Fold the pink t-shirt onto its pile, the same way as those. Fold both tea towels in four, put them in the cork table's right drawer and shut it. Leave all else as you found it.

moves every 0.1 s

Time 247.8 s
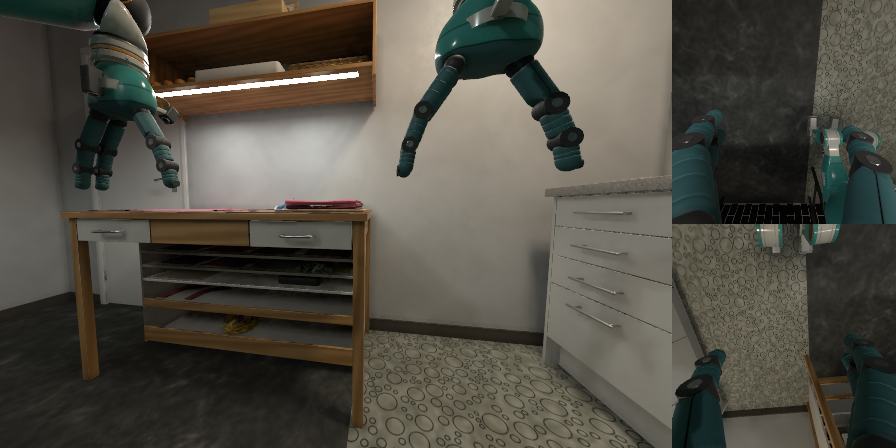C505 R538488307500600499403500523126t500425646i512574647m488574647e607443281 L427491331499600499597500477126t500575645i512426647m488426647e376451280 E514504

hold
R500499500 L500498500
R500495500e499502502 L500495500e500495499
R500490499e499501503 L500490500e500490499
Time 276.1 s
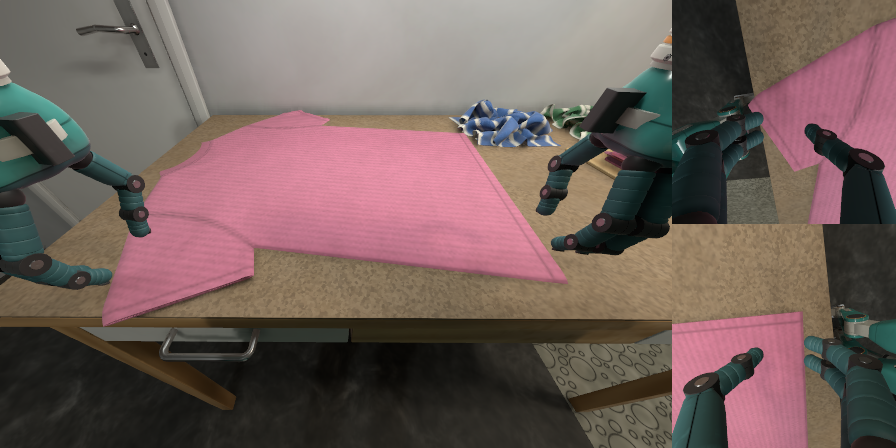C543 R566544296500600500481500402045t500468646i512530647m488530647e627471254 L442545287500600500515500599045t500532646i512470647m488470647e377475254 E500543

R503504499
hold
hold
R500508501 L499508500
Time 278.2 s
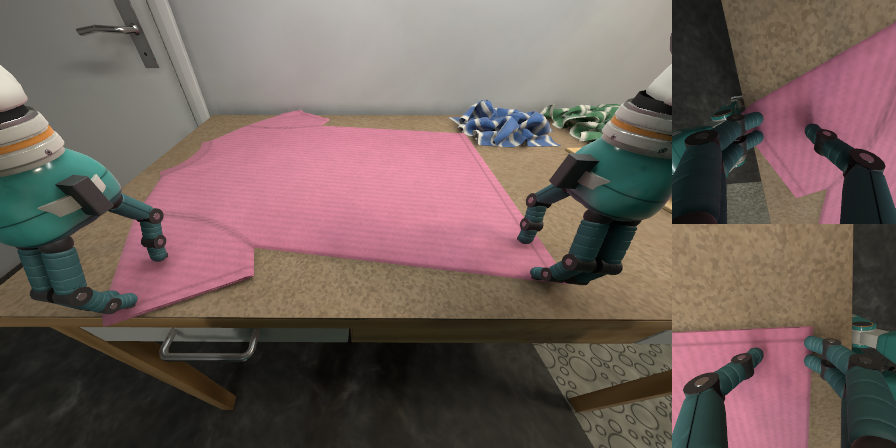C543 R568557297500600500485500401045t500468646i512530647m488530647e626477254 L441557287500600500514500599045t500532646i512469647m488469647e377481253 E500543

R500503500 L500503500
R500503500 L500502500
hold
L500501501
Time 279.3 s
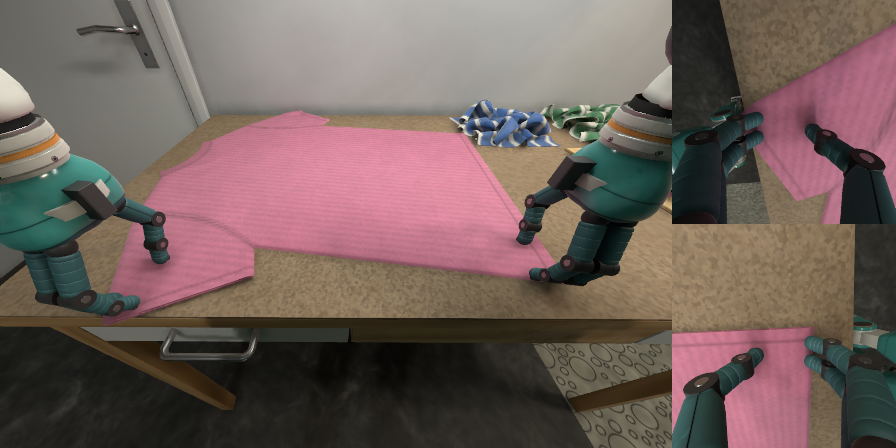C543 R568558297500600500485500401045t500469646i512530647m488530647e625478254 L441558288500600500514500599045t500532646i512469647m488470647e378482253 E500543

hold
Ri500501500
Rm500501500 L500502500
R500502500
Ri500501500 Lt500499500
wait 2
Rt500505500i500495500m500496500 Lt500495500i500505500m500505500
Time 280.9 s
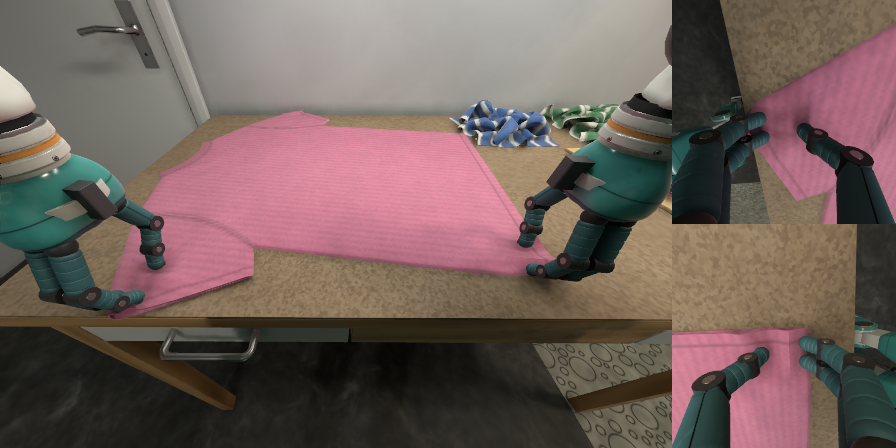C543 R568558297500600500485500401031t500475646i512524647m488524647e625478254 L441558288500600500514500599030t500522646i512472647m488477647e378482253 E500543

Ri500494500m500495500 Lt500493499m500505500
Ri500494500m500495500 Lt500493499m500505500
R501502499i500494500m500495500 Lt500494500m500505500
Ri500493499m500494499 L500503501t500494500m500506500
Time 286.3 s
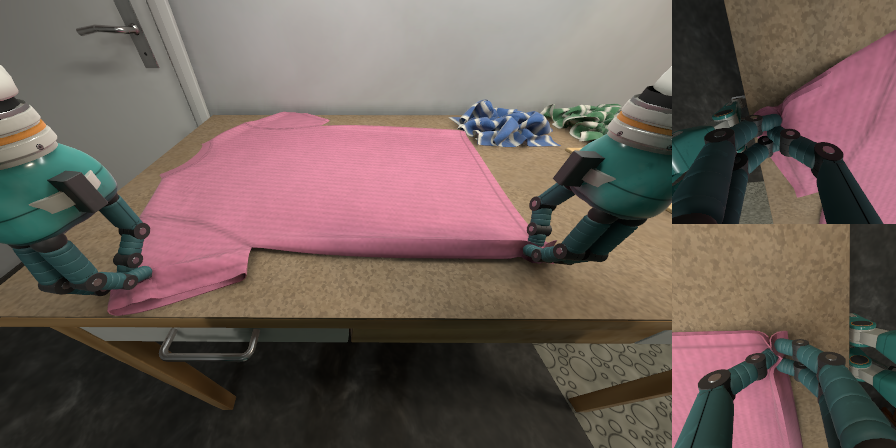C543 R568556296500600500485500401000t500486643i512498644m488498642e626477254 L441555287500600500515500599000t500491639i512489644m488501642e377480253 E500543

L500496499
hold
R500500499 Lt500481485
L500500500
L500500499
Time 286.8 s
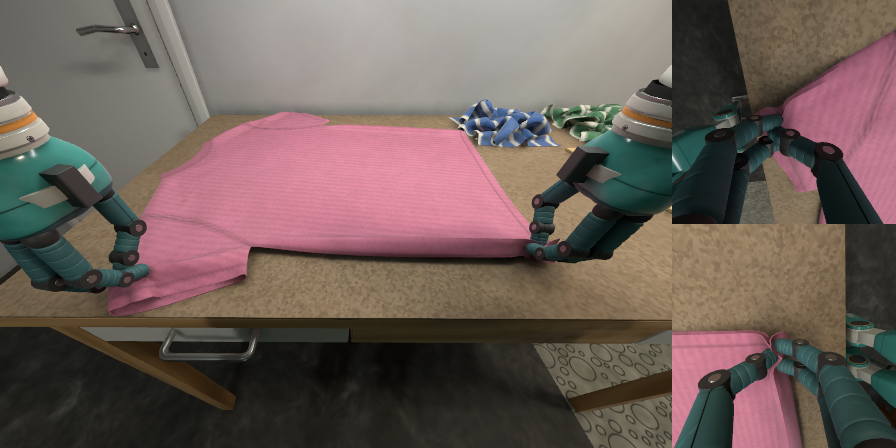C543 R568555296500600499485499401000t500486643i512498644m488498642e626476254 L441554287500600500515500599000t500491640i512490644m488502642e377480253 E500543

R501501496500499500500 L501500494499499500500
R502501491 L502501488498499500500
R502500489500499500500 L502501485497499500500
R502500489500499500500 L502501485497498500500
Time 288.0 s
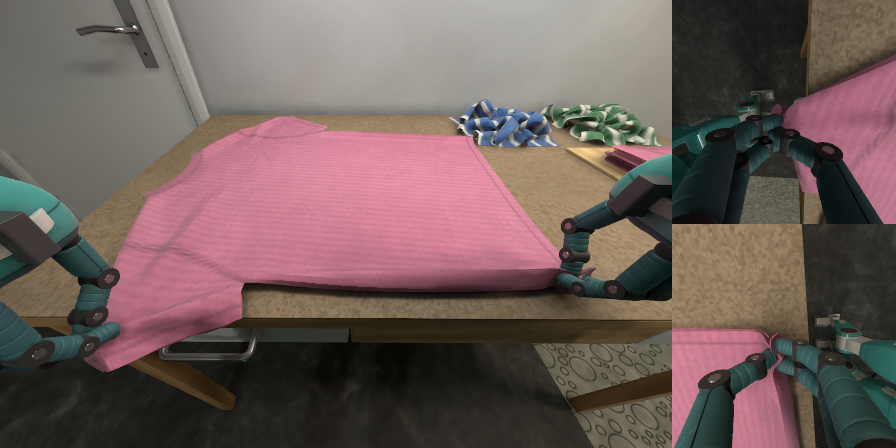C543 R571555284500600500491500400000t500486643i512498644m488498642e631474247 L444554269500599489509511599000t500491640i512490644m488502642e376482251 E500543

R502500489 L502501486498499500500
R503500489499499500500 L503500486497498500500
R502500490499498500500 L503500485497498500500
R502500490 L503501486497498500500
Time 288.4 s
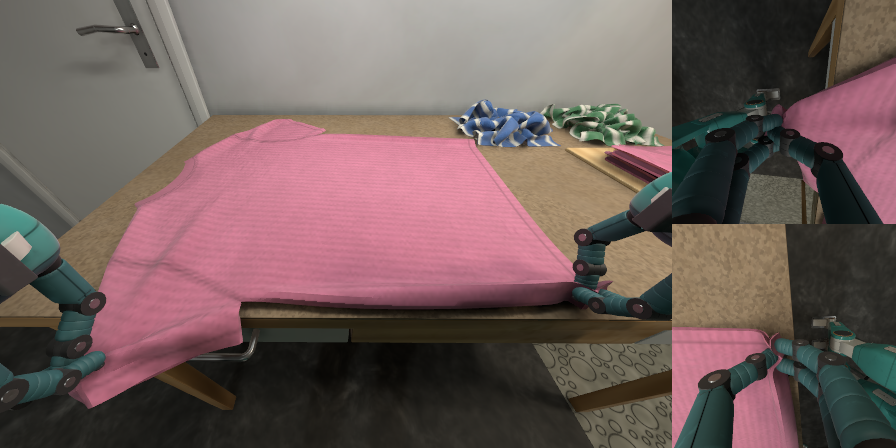C543 R571555279500600500494499400000t500486643i512498644m488498642e633473244 L446555262500599486506514599000t500491640i512490644m488502642e376483250 E500543

R502500490500499500500 L503501486497499500500
R502500490500499500500 L503500485497499500500m500515491
R502501490500498500500 L503500485497498500500
R502501490 L503500485497498500500e500500501
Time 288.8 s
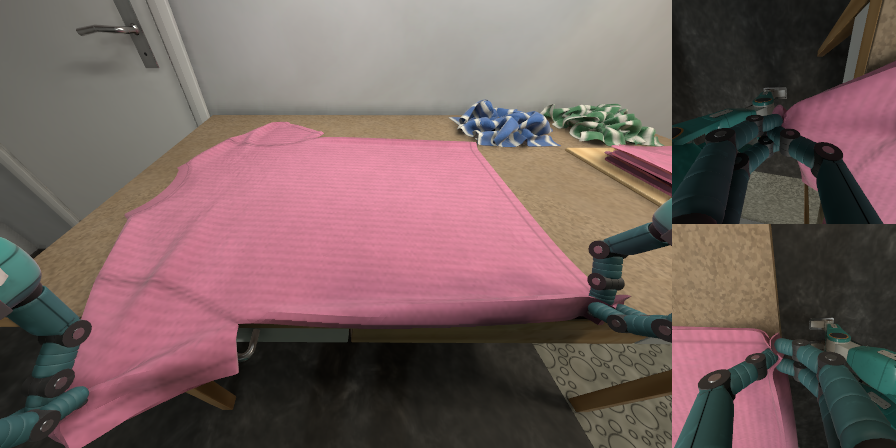C543 R573555275500600500496500400000t500486643i512498644m488498642e634471242 L447555256500598481504519598000t500491640i512490644m488502642e376484249 E500543

R502500490500499500500 L502501486497499501500
R502500490500498500500 L502501486498499501500
R502500490 L503500485498499500500
R502500490500499500500 L503500485497498500500
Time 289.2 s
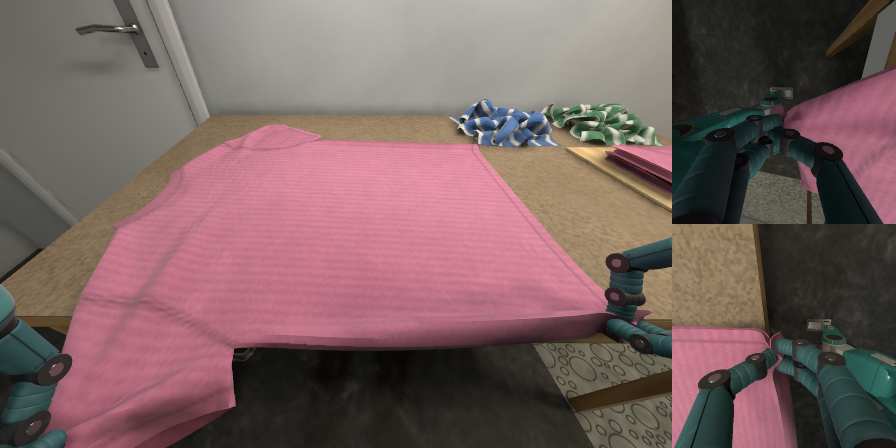C543 R573555270500600500498500400000t500486643i512498644m488498642e635470239 L448554250500598478502522598000t500491640i512490644m488502642e376485250 E500543

R502500490500498500500 L502500486497498500500
R502500490 L502500487497499500500
L502500492
R500500498 L501500497
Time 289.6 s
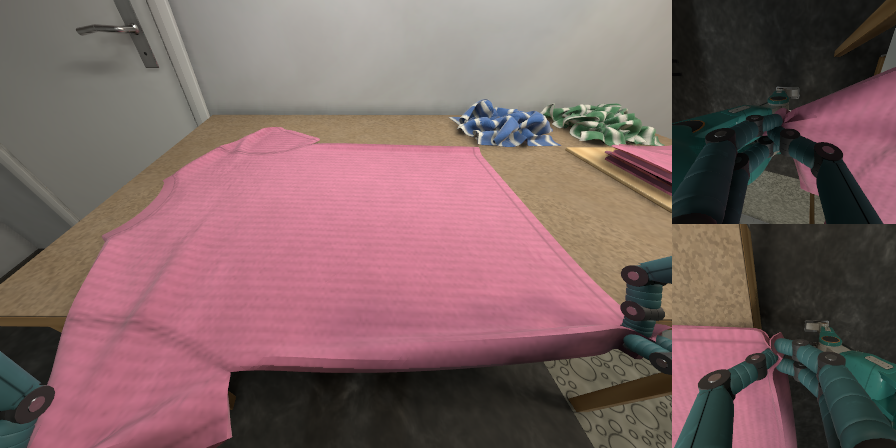C543 R574555267500600500500500400000t500486643i512498644m488498642e636469237 L449554245500597475500525597000t500491640i512490644m488502642e376487249 E500543

R500500500
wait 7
R500500499 L500501499
R500500497499500500500 L499501495498500500500
R500500495498500500500 L499501490495500500500
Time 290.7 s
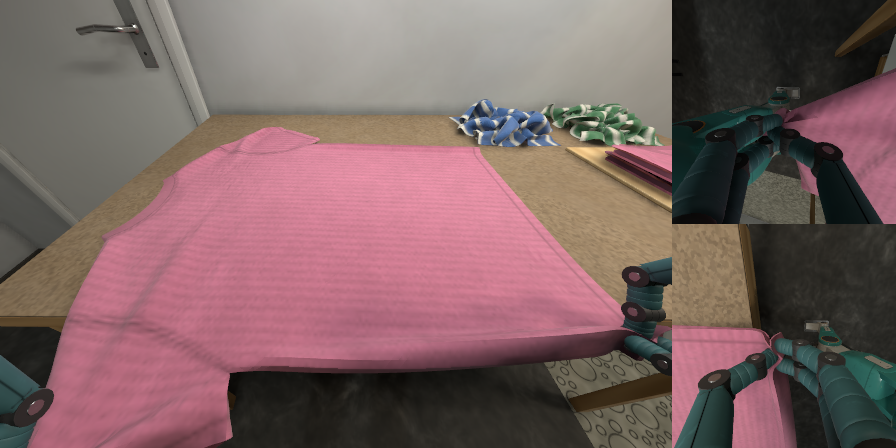C543 R574555267500600499500499400000t500486643i512498644m488498642e636469237 L449555244500596474500526596000t500491640i512490644m488502642e376487249 E500543

R500501494497500500500 L499501488493500500500
R500501494497500500500 L500501488493500500500
R500500494498500500500 L500501488494500500500
R501500493498500500500 L499501488494500500500
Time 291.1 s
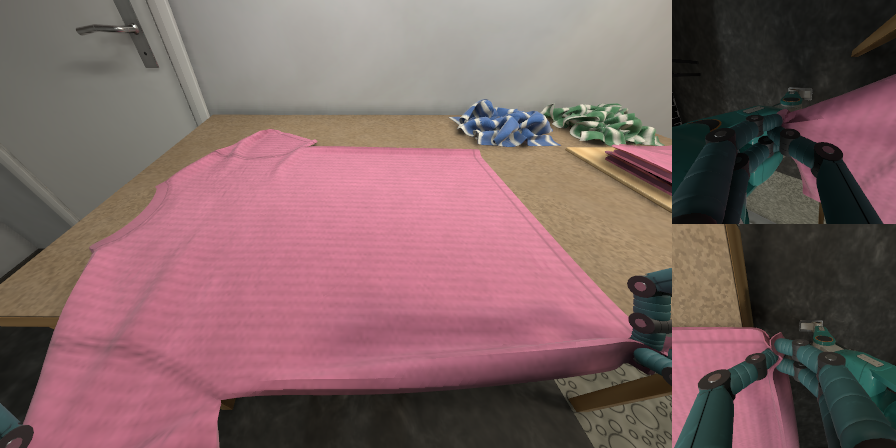C543 R574555264500600496500496400000t500486643i512498644m488498642e636469237 L449555239500593464500536593000t500491640i512490644m488502642e376488248 E500543

R501501493497500499500 L499501488493500500500
R500501494497500499500 L499501488493500500500
R500500495497500500500 L499501488493500501500
R500500494 L499501489494500501500
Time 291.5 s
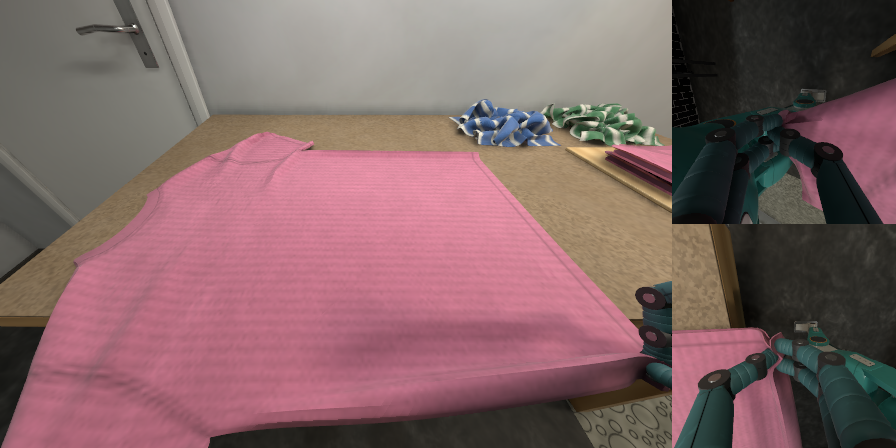C543 R574555261500600491500491400000t500486643i512498644m488498642e636469237 L448555233500589455500545589000t500491640i512490644m488502642e376489248 E500543

R500500496499500500500
R500500498499500500500 L500500498499500500500
Lm500516491
L500500500
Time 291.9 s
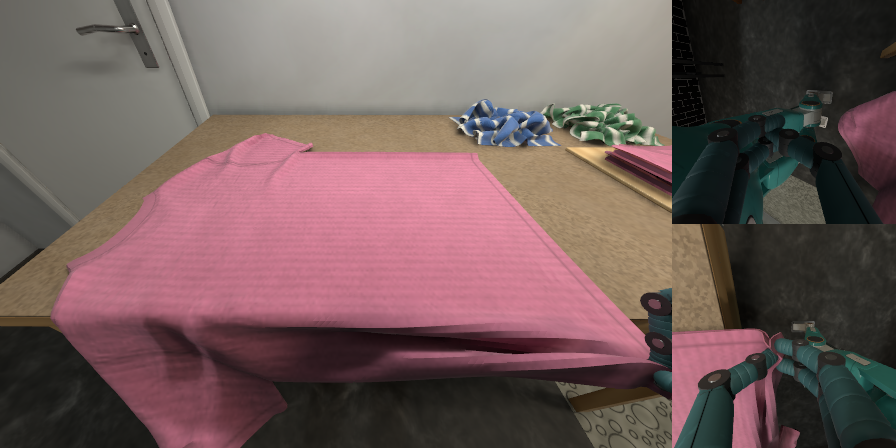C543 R574555260500599490500490401000t500486643i512498644m488498642e637469237 L448555232500588452500548588000t500489639i512493643m488501642e376490248 E500543

Lt500483486i500516492
Lt500487488
hold
hold
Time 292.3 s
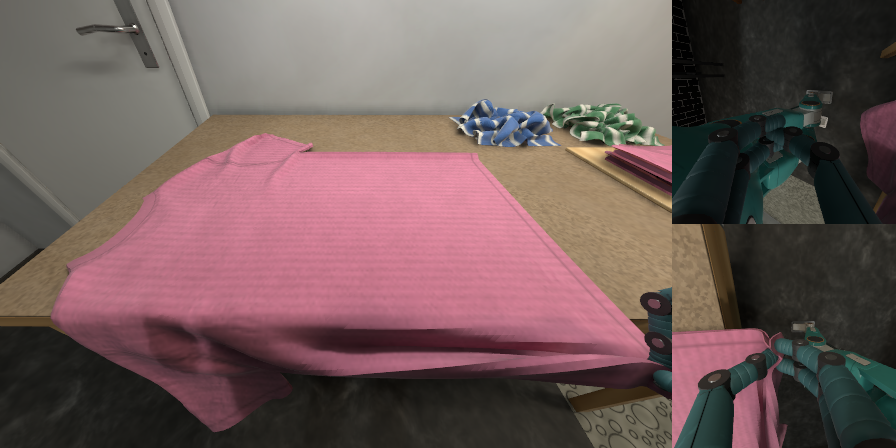C543 R574555260500599490500490401000t500486643i512498644m488498642e637469237 L448555232500588452500548588000t500490638i512494642m488502642e376490248 E500543

Lt500490492i500513495m500513493
Lt500495495i500507497m500508496
Lt500500499i500502500m500503499
Lt500506502i500496502m500498501
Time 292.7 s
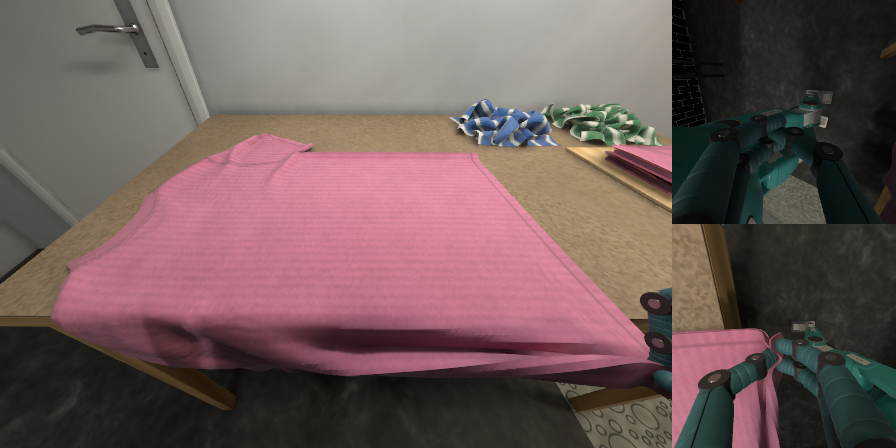C543 R574555260500600490500490400000t500486643i512498644m488498642e637469237 L448555232500588452500548588000t500492639i512494643m488502643e376490248 E500543

Lt500510504i500492503m500494503
Lt500511505i500491503m500493504
Lt500511505
Lt500510504m500492504
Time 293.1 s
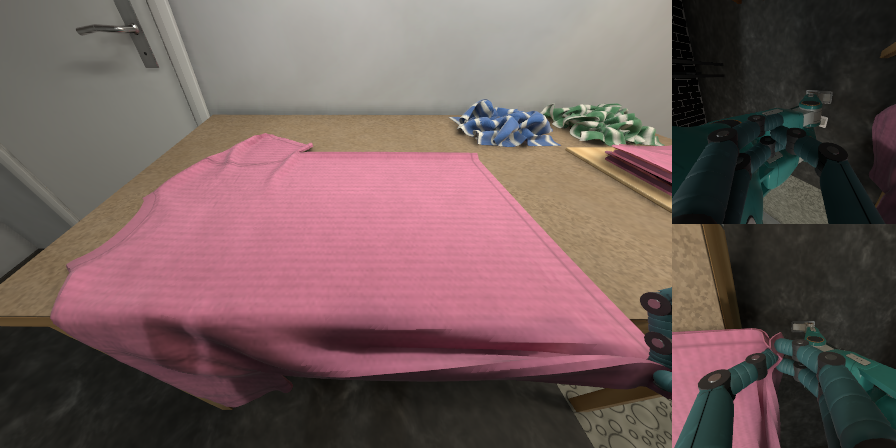C543 R574555260500599490500490401000t500486643i512498644m488498642e637469237 L448555232500588452500548588000t500495640i512489645m488503643e376490248 E500543

Lm500491504
Lt500509503i500499500
Lm500489505
Lm500488505
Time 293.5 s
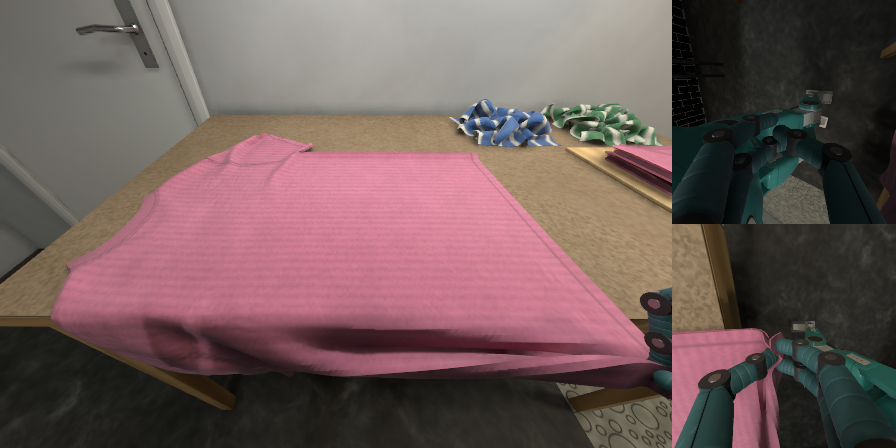C543 R574555260500599490500490401000t500486643i512498644m488498642e637469237 L448555232500588452500548588000t500497639i512485646m488505642e376490248 E500543

Lt500509504i500501500
Lt500509503m500487506
Li500501500
Li500501500
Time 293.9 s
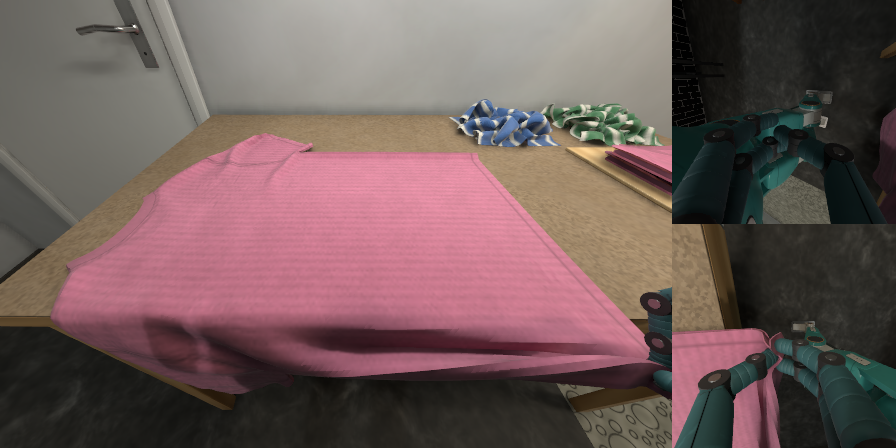C543 R574555260500599490500490401000t500486643i512498644m488498642e637469237 L448555232500588452500548588000t500498638i512486646m488506641e376490248 E500543

hold
Lt500512505i500504501m500485508
hold
Lt500512505i500504500m500485508
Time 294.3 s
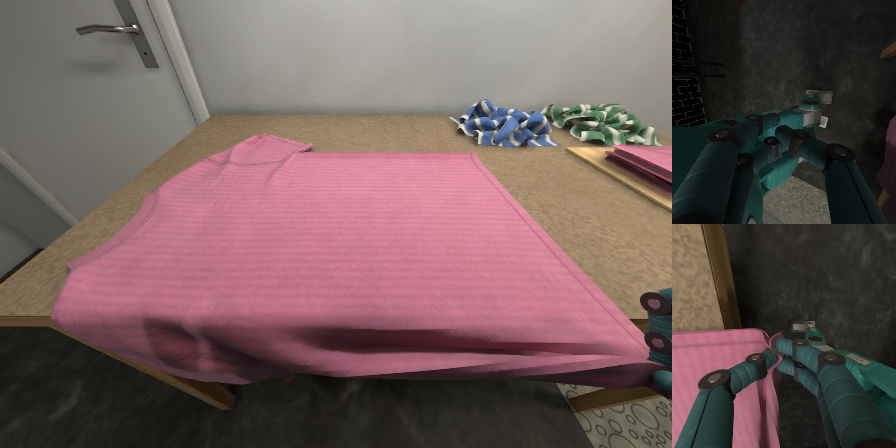C543 R574555260500599490500490401000t500486643i512498644m488498642e637469237 L448555232500588452500548588000t500500639i512488647m488507641e376490248 E500543

Lt500512505i500506500
Li500506500
Li500505500
Lt500513503i500502498m500486506
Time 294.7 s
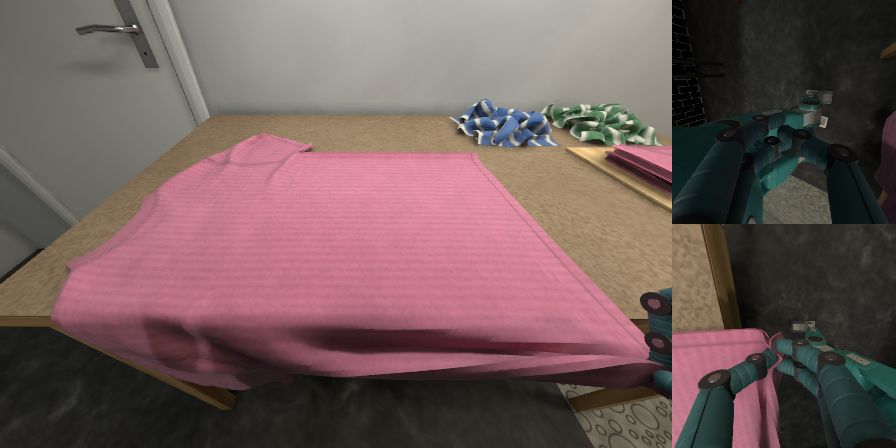C543 R574555260500599490500490401000t500486643i512498644m488498642e637469237 L448555232500588452500548588000t500501639i512493647m488506643e376490248 E500543

Lt500512503i500502498m500488505
hold
hold
hold
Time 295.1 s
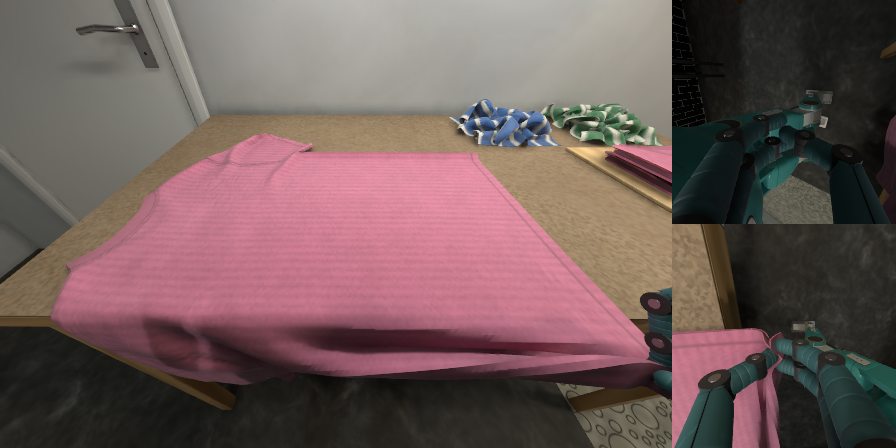C543 R574555260500599490500490401000t500486643i512498644m488498642e637469237 L448555232500588452500548588000t500503638i512495646m488507642e376490248 E500543

hold
hold
hold
hold
hold
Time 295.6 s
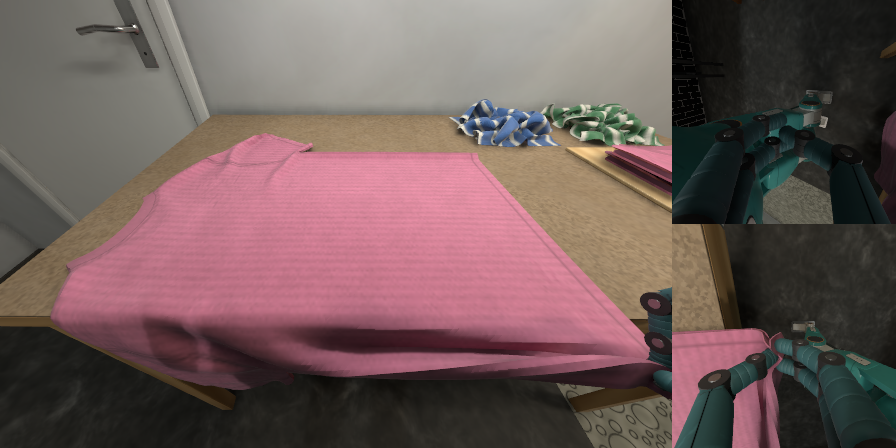C543 R574555260500599490500490401000t500486643i512498644m488498642e637469237 L448555232500588452500548588000t500503638i512495646m488507642e376490248 E500543

Lm500486506 E504501
E523508
E554518
E586529
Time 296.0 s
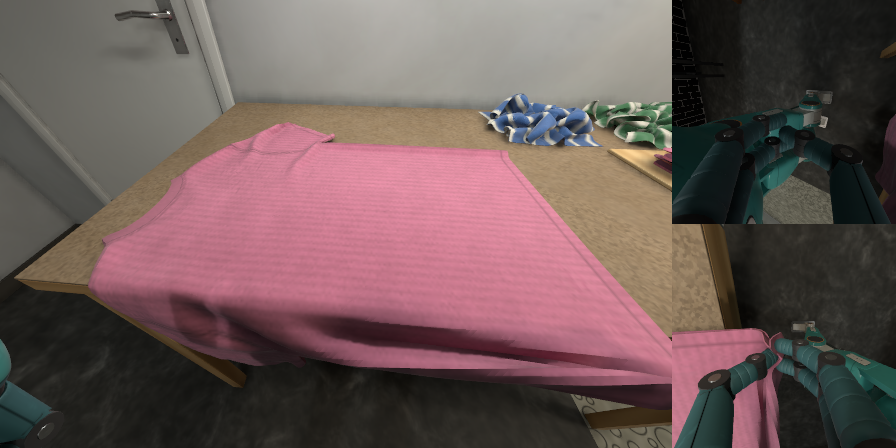C546 R578554251499599490487490401000t500486643i512498644m488498642e636468219 L449554239493588453511548587000t500503638i512495646m488507642e380489265 E508546

E605535
E604534
E582527
E549516
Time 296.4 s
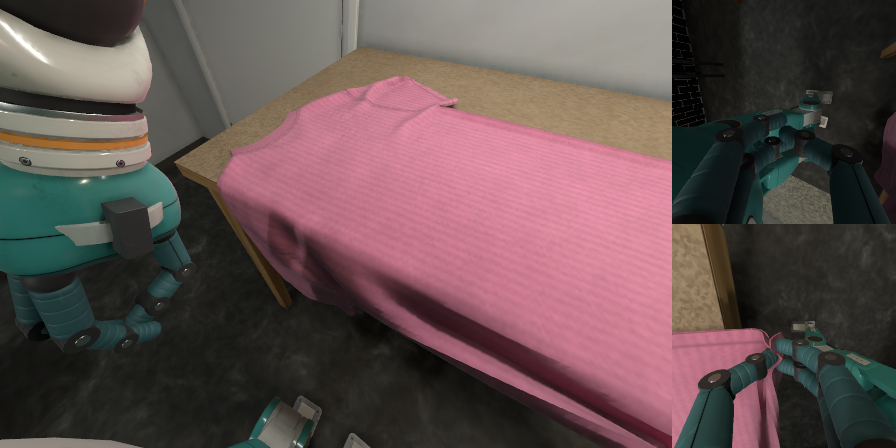C554 R580552220495599491448490415000t500486643i512498644m488498642e621465167 L458552261475588460546548575000t500503638i512495646m488507642e405486313 E532553

hold
hold
hold
hold
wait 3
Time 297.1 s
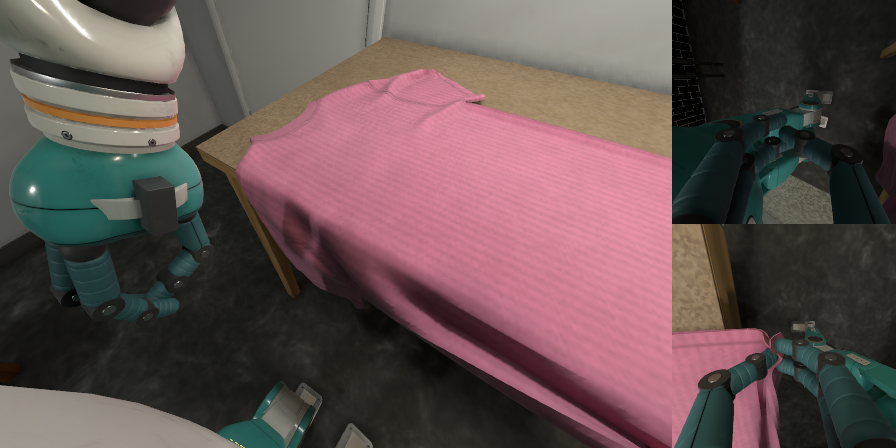C555 R579551216495599492444490418000t500486643i512498644m488498642e618465162 L459551264473588461549548573000t500503638i512495646m488507642e409486317 E534554

L496502503501499496500t500512504i500499500m500485506
L493503505501499492500t500521506i500489502m500474508e473495489
L492503506502498491500t500534506i500474502m500459508e462511475
L496504504502500491500t500538504i500472501m500456506e463534463
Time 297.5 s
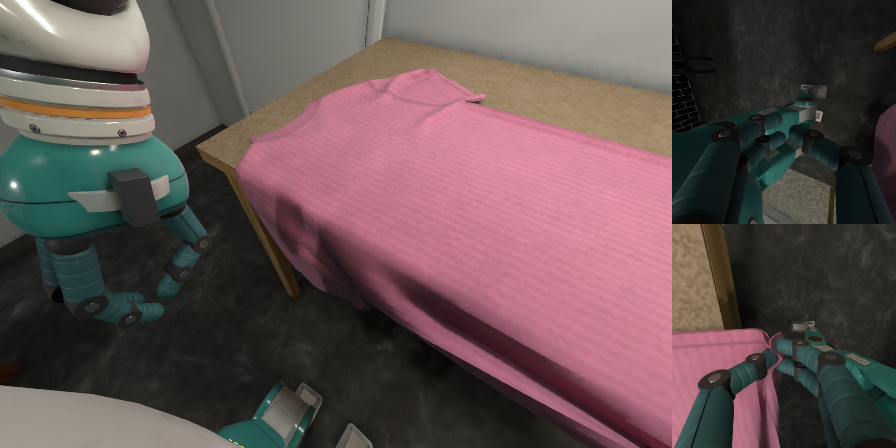C555 R579551216495599492444490418000t500486643i512498644m488498642e618465162 L457552265482591462552542574016t500520643i512486647m488487649e399487312 E534554

L498504503502501492500t500524501i500475499m500470500e469551451
L494504505502498495500t500511500m500484498e473557441
L492503506502497495500e480550439
L494504505502498495500t500499501i500497500m500498499e490543443
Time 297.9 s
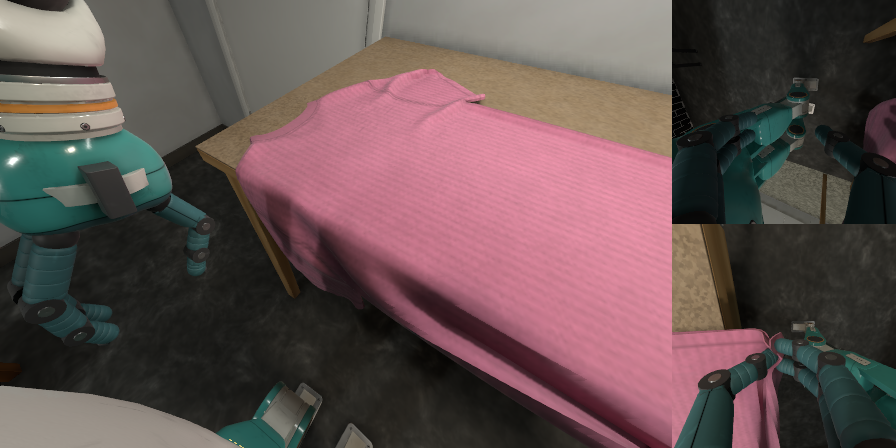C555 R579551216494599492444490418000t500486643i512498644m488498642e618465162 L455554268492593464555534576065t500543644i512462647m488459649e386508288 E534554

L493505505502498495500m500500499e494535444
L490508507502497491500m500501499e486516448
L489512509503497487500t500499501m500501499e471491460
L490514511504497485500m500501499e467475472
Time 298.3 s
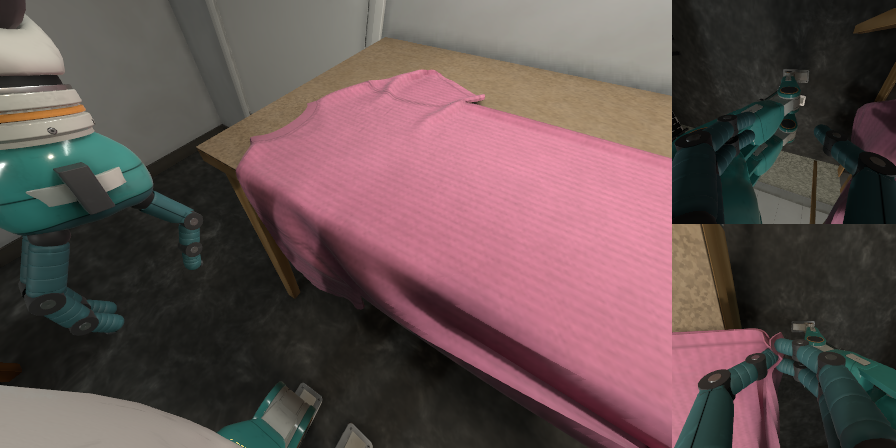C555 R579552216494599491444490418000t500486643i512498644m488498642e618465162 L452557271506594467556524579064t500542645i512461647m488459647e379515267 E534554

L492514512505497485500e471476471
L493515511505497485500t500499500
L494515510505497485500t500498500m500501500
L496517509504497485500
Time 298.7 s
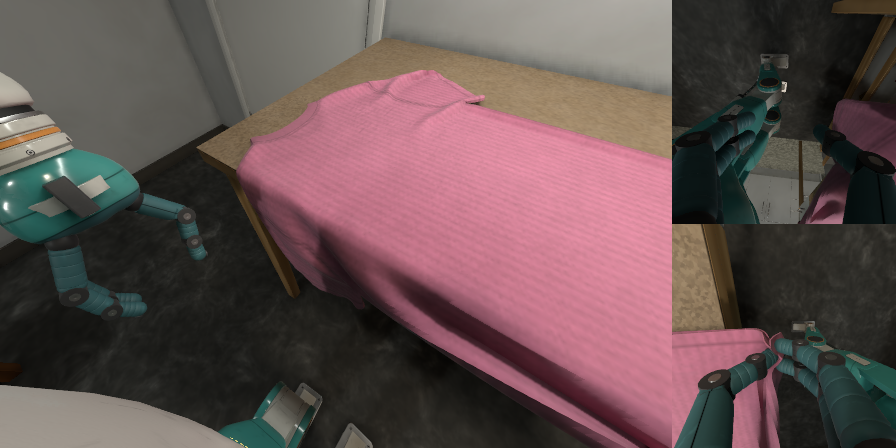C555 R579552216495600492444490418000t500486643i512498644m488498642e617465162 L449563275526593473556508582063t500541645i512461647m488460647e369507253 E534554

L497518509504497485500
L498518510503496485500
L500519509501495485500
L502522510500495485500
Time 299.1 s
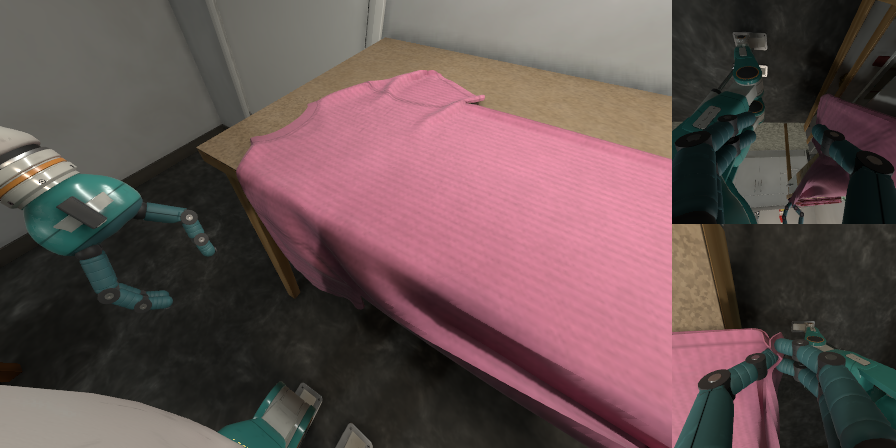C555 R579552216495599492444490418000t500486643i512498644m488498642e617465162 L449572280551584479550491586062t500540645i512461647m488461647e368508241 E534554

L504525512499495485500
L506527514498494485500
L508528515498494486500
L510528516498494486500
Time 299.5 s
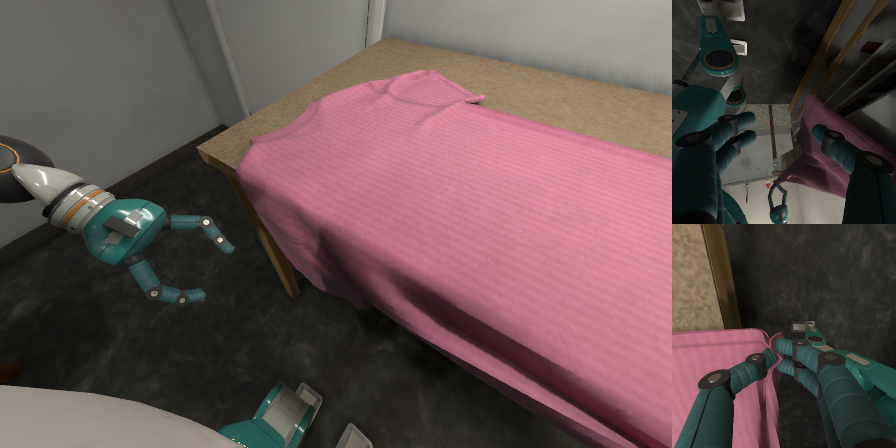C555 R579552216495599492444490418000t500486643i512498644m488498642e617465162 L451582286568571482540484590062t500540645i512461647m488461647e374516238 E534554

L511528517498494486500
L512528517497495486500
L515527517496495486500
L520526518495495486500
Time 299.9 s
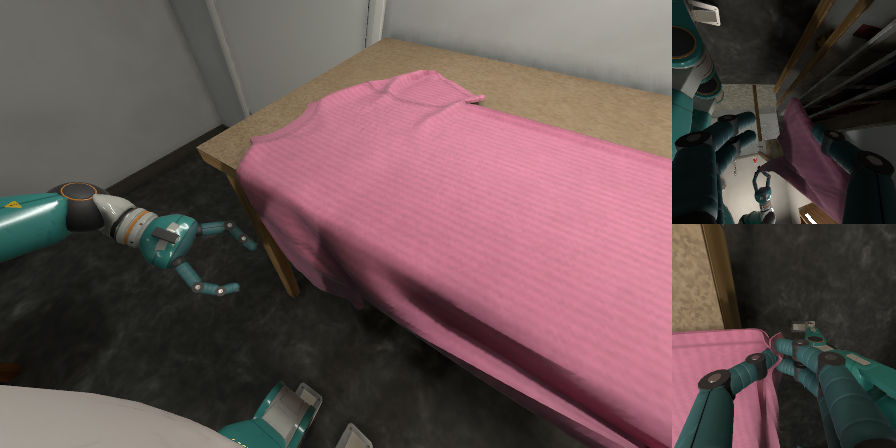C555 R579552216495600492444490418000t500486643i512498644m488498642e617465162 L458595294585551486527480594062t500540645i512461647m488461647e387527242 E534554

L524526518494495487500
L527525518494495487500
L527523516494496489500
L517514510497497494500
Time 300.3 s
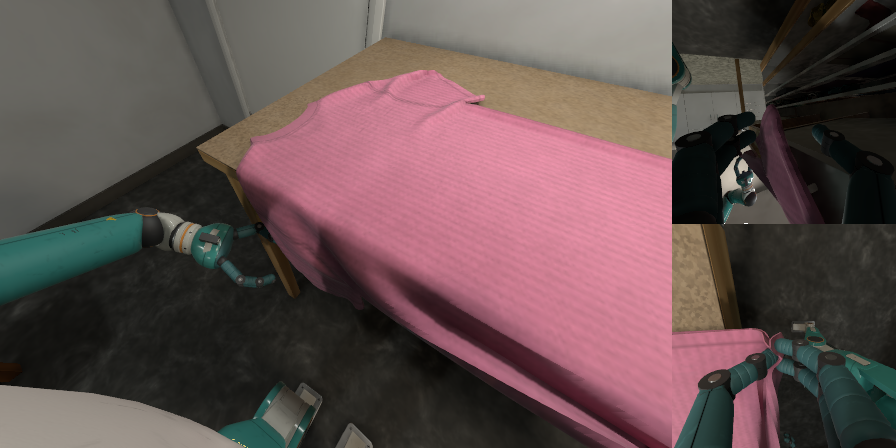C555 R579552216495599492444490418000t500486643i512498644m488498642e617465162 L470606302594531489517484597062t500540645i512461647m488461647e405537255 E534554

L505505503499499499500
hold
hold
hold
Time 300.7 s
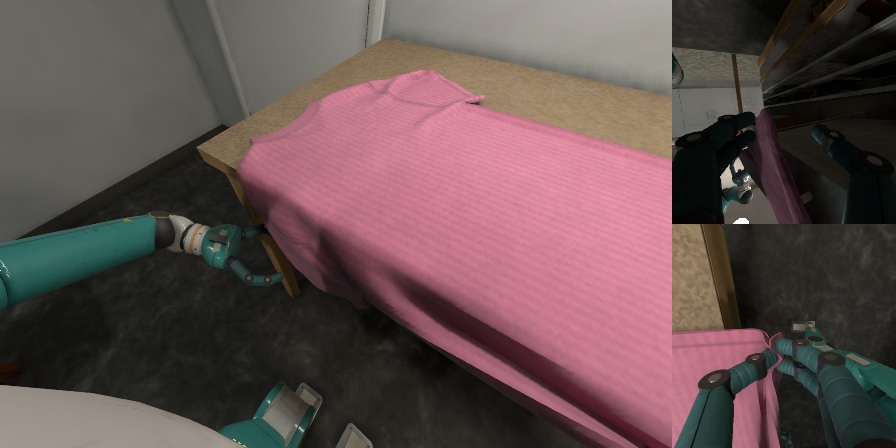C555 R579552216495600492444490418000t500486643i512498644m488498642e617465162 L471607303595530490515485598062t500540645i512461647m488461647e407537257 E534554

L499500500500500500500
hold
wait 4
L508499495
L517497490e503504485
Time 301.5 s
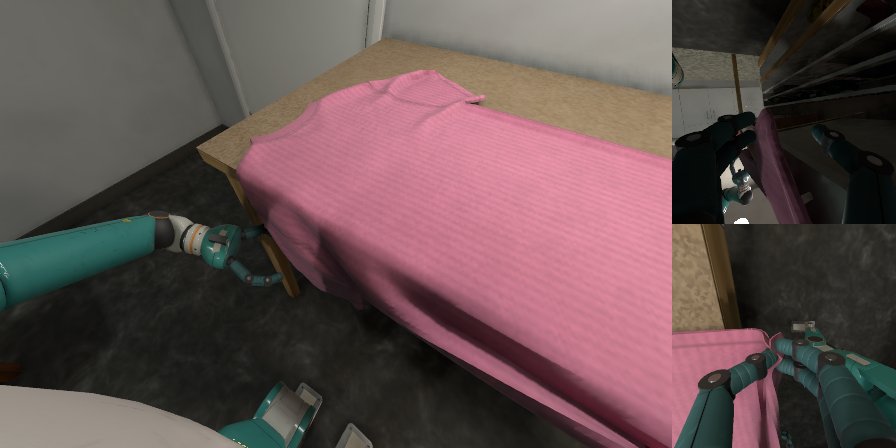C555 R579552216495599492444490418000t500486643i512498644m488498642e617465162 L471607303595530490515485598062t500540645i512461647m488461647e407537256 E534554

L520496488
L519496488
L519496489
L519497488
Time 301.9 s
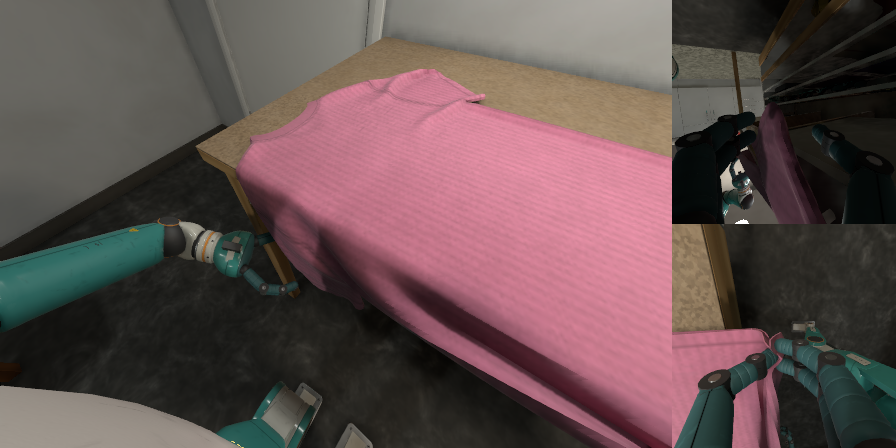C555 R579551216495600492444490418000t500486643i512498644m488498642e618465162 L481604297595530490515485598062t500540645i512461647m488461647e408539249 E534554

L519497489
L518497490
L511498494
hold
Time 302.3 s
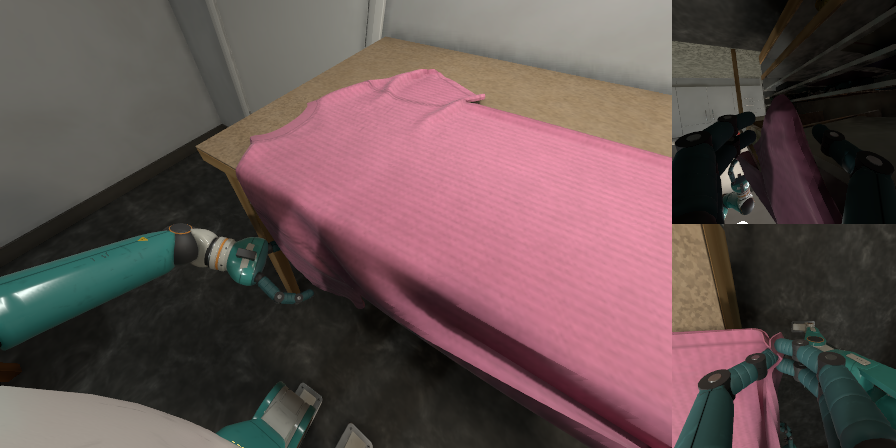C555 R579551216495600492444490418000t500486643i512498644m488498642e618465162 L488603293595530490515485598062t500540645i512461647m488461647e410539246 E534554

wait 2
L500500500
Lt500495500i500505500m500505500
hold
Lt500495500i500505500m500505500
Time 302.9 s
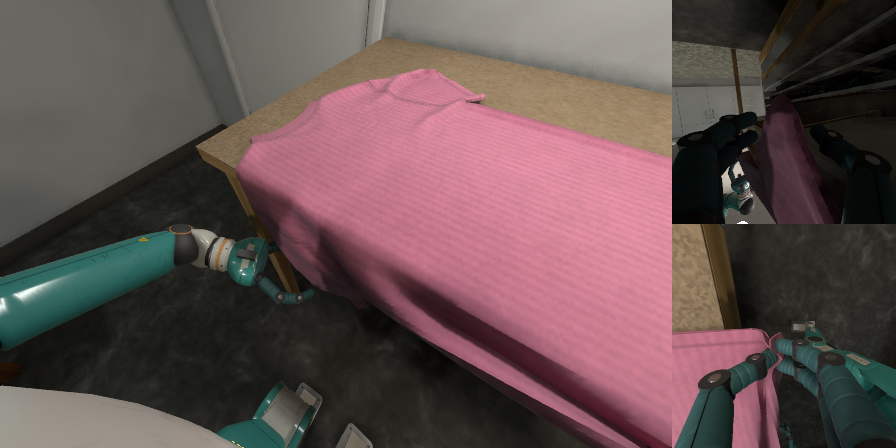C555 R579551216495599492444490418000t500486643i512498644m488498642e618465162 L488603293595530490515485598056t500537645i512464647m488464647e410539246 E534554

Lt500495500i500505500m500505500
Lt500495500i500505500m500505500
Lt500495500i500505500m500506500
Lt500495500i500505500m500506500
